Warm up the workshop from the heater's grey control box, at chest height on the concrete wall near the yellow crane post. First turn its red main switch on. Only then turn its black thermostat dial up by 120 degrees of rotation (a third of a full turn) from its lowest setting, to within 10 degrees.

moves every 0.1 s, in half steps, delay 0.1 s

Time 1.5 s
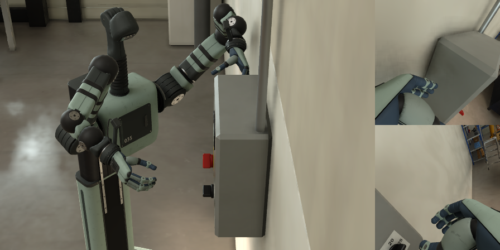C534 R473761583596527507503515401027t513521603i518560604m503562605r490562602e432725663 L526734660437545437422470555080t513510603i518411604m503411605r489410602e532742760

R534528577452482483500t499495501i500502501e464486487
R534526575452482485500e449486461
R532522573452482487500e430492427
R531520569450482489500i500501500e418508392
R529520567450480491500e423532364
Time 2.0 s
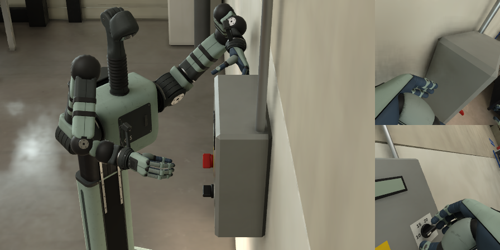C534 R484768603598517513517469406031t512518604i518561605m503562605r490562602e420721657 L526733660437545437422470555080t513510603i518411604m503411605r489410602e532742760

R529522563452478491500e439558355
R531524555454476493500e455578363
R527524543460476495500e472574395
R517520528472480495500e489554436
R510514518484488498500e501532468
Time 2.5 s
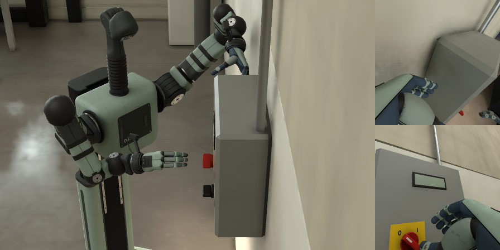C534 R492775618595519525531434432032t512517604i518562605m503562605r490562602e404738621 L526734659437545437422470555080t513510603i518411604m503411605r489410602e532742760

Re502512488
R500500504498498500500
hold
hold
hold
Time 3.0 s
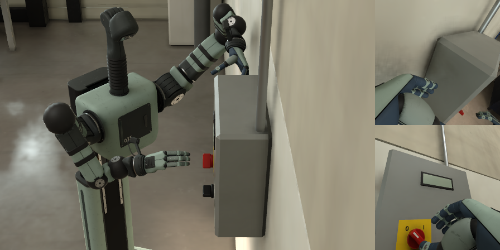C534 R493776619595519526532432434032t512517604i518562605m503562605r490562602e405739619 L526733660437545437422470555080t513510603i518411604m503411605r489410602e532742760

hold
R496500502
hold
hold
hold
R518504508e508510490
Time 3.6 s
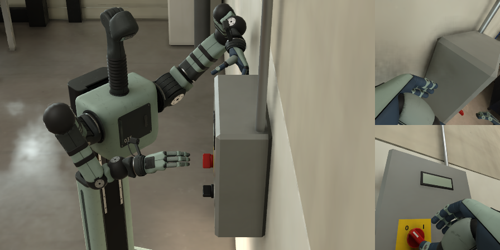C534 R493776619594519526532432434032t512517604i518562605m503562605r490562602e404739619 L526733660437545437422470555080t513510603i518411604m503411605r489410602e532742760

R538508515e518520482
R548508513e524522483
R548504507t500501500i500498500m500499500r500498500e524518487
R538502503t500504500i500495500m500496500r500495500e520512492
R526500503r500495500e512508494
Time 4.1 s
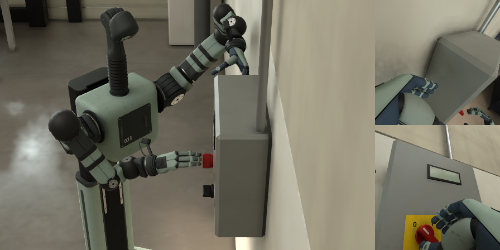C534 R503778621594519527532432434032t512518604i518561605m503562605r490562602e409744616 L526734660437545437422470555080t513510603i518411604m503411605r489410602e532742760

R514498502t500504500i500495500m500496500r500495500e504508494
R506498502t500504500i500495500m500496500r500495500e498506494
Ri500495500m500496500r500495500e498504496
R498500500502500500500t500504500i500495500m500496500r500495500
R498498500510500500500i500495500m500496500r500495500
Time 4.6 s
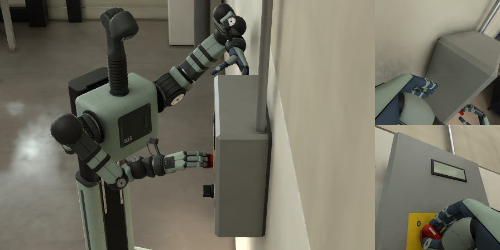C534 R507778621594519526532432434019t513523604i518554605m503556605r490554602e410746615 L526733660437545437422470555080t513510603i518411604m503411605r489410602e532742760

R498498500520500500500t500504500i500499500m500496500r500494500
R498500500534500501500t500504500m500496500r500499500
R498502500548500499500t500504500m500496500
R498502500554500499500t500501500i500498500m500501500r500497499
R498504500556500499500t501511496i500492497m500497498r500495498
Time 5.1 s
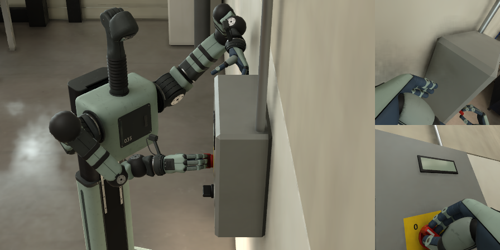C534 R507777620595511530532450419012t512527605i518551606m503551605r489552603e409744616 L525733660437545437422470555080t513510603i518411604m503411605r489410602e532742760

R498504500556500501500t503521491i499486495m500493497r501494498
R498504502556500501500t504528486i499483492m500490495r501493497
R498506502556500501500t503526487
R498506504556498501500i499483493
R498506504556498501500m501491496r500495498
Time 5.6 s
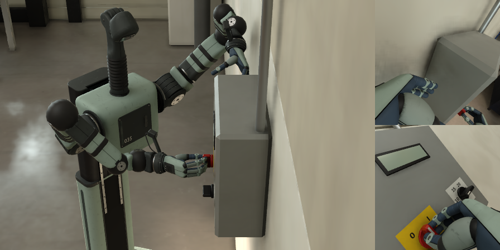C534 R507777619595493531531497405007t514530604i518549605m503551604r490550602e406737622 L526734659437545437422470555080t513510603i518411604m503411605r489410602e532742760

R498506504556500501500
R498506506556500501500
R498506506556498501500
R498506506556498501500
R498506508554498501500
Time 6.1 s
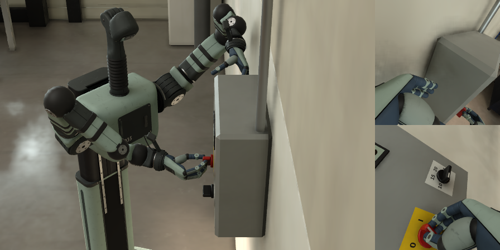C534 R507778618594477524532544416007t515530604i519550605m504550604r489549602e404731629 L526733660437545437422470555080t513510603i518411604m503411605r489410602e532742760

R498504508542498501500t500526487i498483492r501497499
R498504508528498501500
R498502508516498500500
hold
hold
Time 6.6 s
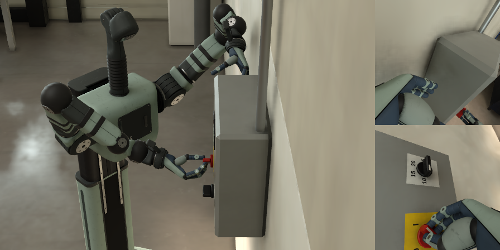C534 R507778617594470515532569435007t514529604i521548605m504550604r490549602e402730632 L526733659437545437422470555080t513510603i518411604m503411605r489410602e532742760

R496502508t500521491i496488495m500494498r500497499
Rt500507498i498496499m500498499r500499500
R494502508t500499500i501500500m500501500r500501500
R492502508i502500500
R484500508i501500500m500501500r500501500
R472496503498500500500t500499500i500500499m500501500r500501500
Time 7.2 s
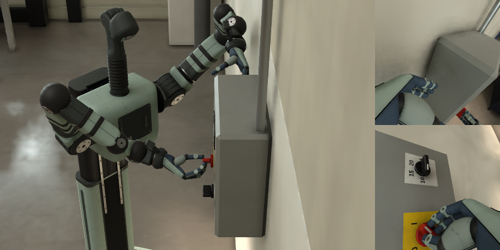C534 R506779618594470515532570436010t514528604i521550605m504552605r490551602e401730631 L526733660437545437422470555080t513510603i518411604m503411605r489410602e532742760

R458494497486500500500t500497500i500502499m500503500r500503500
R450494489472498499500t499493500i500507500m500507500r500507500
R462496479456498499500t499490500i499511500m500510500r500508500
R481494470442500499500t499492500i498509500r500507500
R495494468436500501500i498505500m500503500
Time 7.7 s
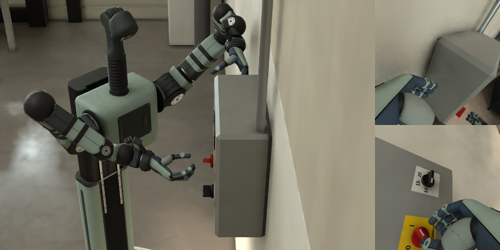C534 R496778614594477524532546417029t513519604i520559605m504561605r490560602e389736625 L525733660437545437422470555080t513510603i518411604m503411605r489410602e532742760

R499494470434500501500i498502501
R499494474434498499500i498501501
R497494474434498499500
R497494472434500501500m500500501
R497496472434500501500
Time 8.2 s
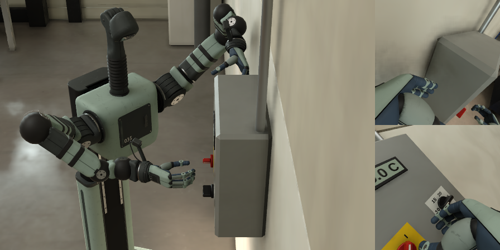C534 R496778607594494533532496405032t513517604i518561606m504561605r490561602e387745616 L526733660437545437422470555080t513510603i518411604m503411605r489410602e532742760

R499496474434500501500
R499496474436500499500
R501496476436500499500
R499498476434500501500
R499498474434500501500
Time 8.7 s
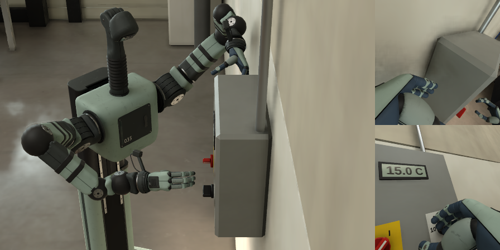C534 R496778599594515529532443424032t513517604i518561606m504561606r490561602e389752611 L526733660437545437422470555080t513510603i518411604m503411605r489410602e532742760

R499500474434500501500
R499500476436500501500
R499500476436500501500
R499500474436500501500
R499502476440500501500
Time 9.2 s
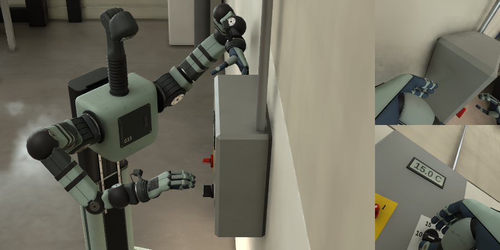C534 R496778591594531515534410472032t513517604i518561606m504561606r490561602e393755609 L526733660437545437422470555080t513510603i518411604m503411605r489410602e532742760

R498500482452500499500
R498500488468500499500
R498500496484500500500
hold
hold
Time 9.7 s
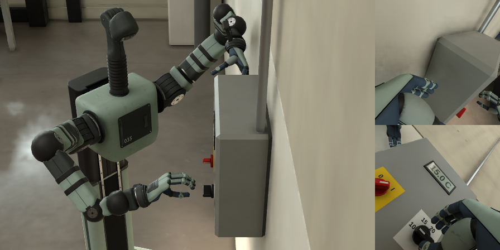C534 R496779587594534504534406502032t513517604i518561606m504561606r490561602e396756608 L525733660437545437422470555080t513510603i518411604m503411605r489410602e532742760

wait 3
R500496502
hold
hold
R498498504
hold
R500500502
R512500502
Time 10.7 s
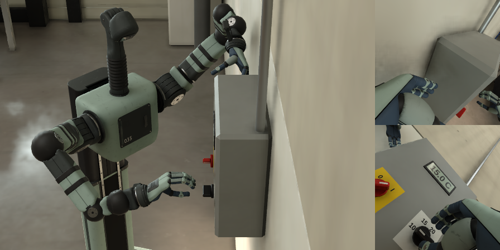C534 R496779587594534505534406502032t513517604i518561606m504561606r490561602e396756608 L526733660437545437422470555080t513510603i518411604m503411605r489410602e532742760

R526500503
R534500501
R534500501t500501501i500497500m500498500r500498500
R528500503t500504501i500494500m500494500r500495500
R518498502t500505500i500494500
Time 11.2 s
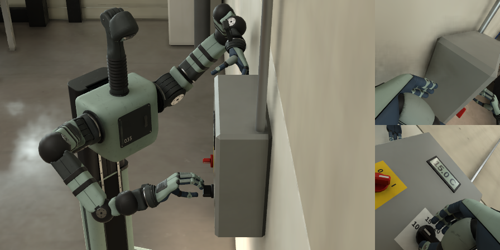C534 R503779587594534505534406502031t513517604i518561606m504561606r490561602e402757607 L526733660437545437422470555080t513510603i518411604m503411605r489410602e532742760

R510498502t499506500i500494500m500494500r499495500
R504498502t499506500i500494500m500494500r499495500
Ri500494500m500494500r500495500
R498498502502500500500t500506500i500494500m500494500r500494500
R498498502510500500500t500506500i500493500m500494500r500494500
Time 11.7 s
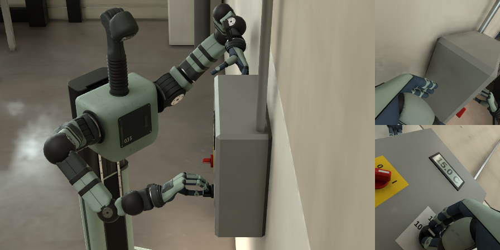C534 R506779587594534505534406502014t512525605i518551606m504552606r489553602e405757607 L525733660437545437422470555080t513510603i518411604m503411605r489410602e532742760

R498498500520500500500t500506499i500499499m500499499r500494500
R498498500536500501500t501508497i500495498m500497498r500493500
R500500498550500499500t503520492i499490495m500494496r501496498
R500500498556500499500t504529486i499483492m500490495r501493497
R498500500558500501500t504530485i499482492r501493497
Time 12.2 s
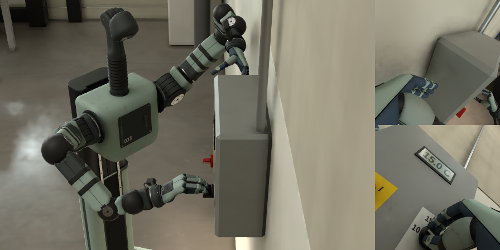C534 R507778586594531513533408477008t513528605i518549605m503549605r489548603e403758606 L526733660437545437422470555080t513510603i518411604m503411605r489410602e532742760

R498500500558500501500m501490496r501494498
R498502500558500501500
R498504500558500501500i502481492
R498504500558500501500t503528486
R500506502558498501500
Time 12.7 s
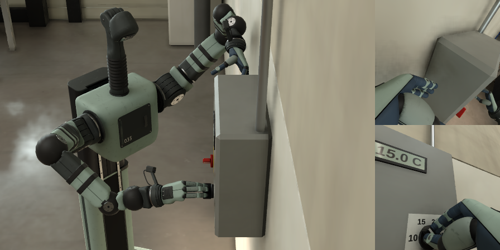C534 R506777585595518527532433433007t513530604i514549605m504549606r490547603e399757607 L525733660437545437422470555080t513510603i518411604m503411605r489410602e532742760

R500506502558498501500
R500506504558498501500
R500506504558498503500
R500506506558498503500
R500508506560498501500
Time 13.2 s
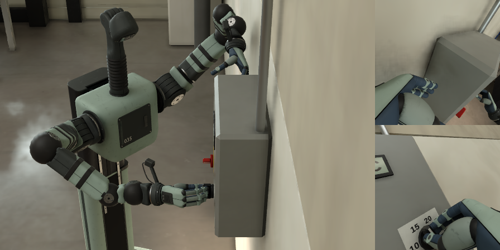C534 R506777584595500532531476408007t513530604i515549605m504549606r490547603e395756608 L525733659437545437422470555080t513510603i518411604m503411605r489410602e532742760

R500508508560498501500
R500508508558496501500
R500508510558496501500t501528486r500494497
R500508512554498501500
R500506512544498501500
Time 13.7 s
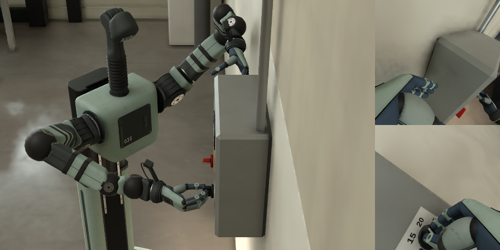C534 R506778582595482527531527409007t514530604i515549605m504549606r490547603e391754609 L525733659437545437422470555080t513510603i518411604m503411605r489410602e532742760

R500504514530496503500
R500504514516496502500
R500502514
hold
Rt499528486i501481491r501496498
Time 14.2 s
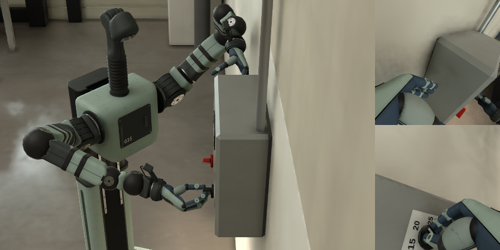C534 R506778582595476522531548418007t514529604i515548605m504549606r489546602e390753610 L525733659437545437422470555080t513510603i518411604m503411605r489410602e532742760

hold
hold
R500500514492496500500
R500500514484496500500i499482492
R500500514482496502500
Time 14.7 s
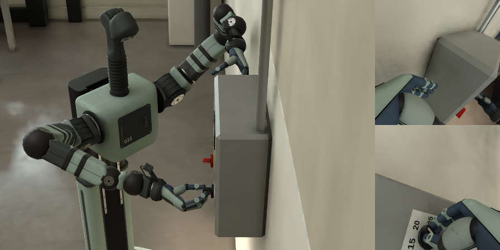C534 R506778582595476522531546417007t514529604i517548605m504549606r489547602e390753610 L525733659437545437422470555080t513510603i518411604m503411605r489410602e532742760

R500500514484496502500
R500498512490498500500t498528486i496485493
hold
hold
R500500512498496500500
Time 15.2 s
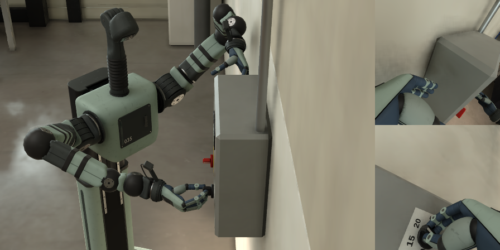C534 R506778582595480525531538413007t514529604i520548605m504549606r489547602e390754610 L525733659437545437422470555080t513510603i518411604m503411605r489410602e532742760

hold
hold
hold
R498500512t498516494i498491497m500494498r500498499
Rt500502500i500499500m500499500r500499500
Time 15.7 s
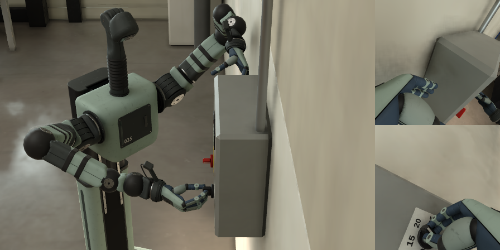C534 R506778582595480525531537412007t514529604i519548605m504549606r489547602e390754610 L525733659437545437422470555080t513510603i518411604m503411605r489410602e532742760

R496500512t500499500i500501500m500501500r500501500
R494500512
R484498512t500499499i500499499m500500499r500501500
R468496509i500499499m500500499r500501500
R440494507t500495500i500502499m500503499r500504499
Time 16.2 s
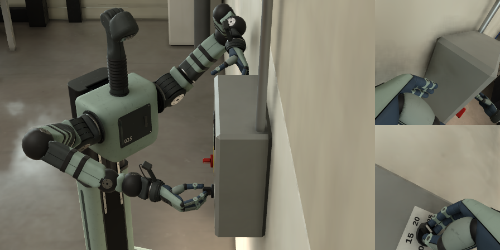C534 R505779583595480526532537413012t514528604i520552606m504552606r489549602e388754610 L526733659437545437422470555080t513510603i518411604m503411605r489410602e532742760

R416494506t499493500i499506499m500507499r500508499
R404496502t499491501i499510500m499510500r501508500
R408498502t499490500i499511500m499510500r501510501
R434500503t499489500i499511500m499510500r500511501
R460500503i499507500r500510500
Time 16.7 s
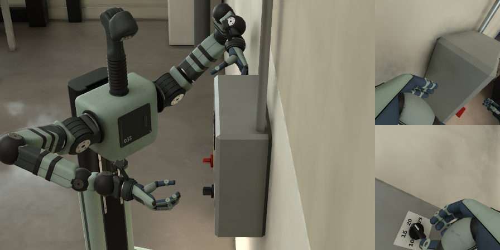C534 R483778584594480526532537413030t513519605i519561605m504561605r490558602e365763614 L525733660437545437422470555080t513510603i518411604m503411605r489410602e532742760

hold
R496498504
hold
hold
R498498502
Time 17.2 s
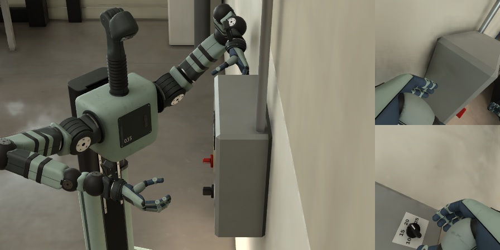C534 R478778584594480526532537413045t513511604i518568605m503568605r490568602e359768616 L526734659437545437422470555080t513510603i518411604m503411605r489410602e532742759

hold
hold
hold
hold
hold
